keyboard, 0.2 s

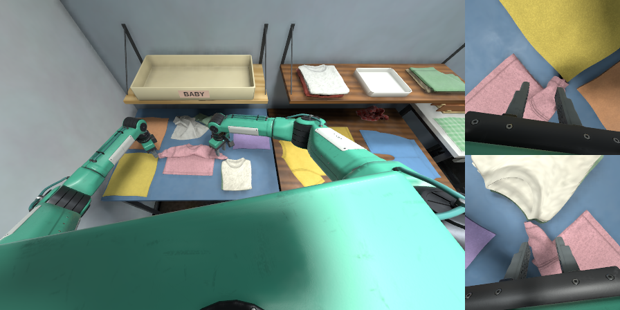R -65 741 452, 1 100 -10, -61 -7 -79, 40. L -433 740 440, -1 100 -8, -62 5 79, 40. Base. Camera 847, 0 87 50, 100 0 0

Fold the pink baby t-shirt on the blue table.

R> a8 r2 s13 i1 e7 l1 L> d5 r1 s12 i1 q7 j1
